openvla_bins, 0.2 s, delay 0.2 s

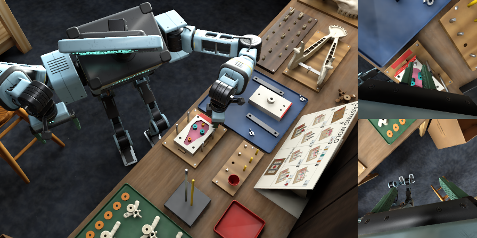R -399 46 1058, 1 52 85, -89 39 -23, 110. L 151 13 1284, 1 52 86, -7 85 -51, 22. Base. Camera 1201, -1 -52 -85

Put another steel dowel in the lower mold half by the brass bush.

128 128 128 128 128 128 255 150 142 125 128 128 128 50 128 128 128
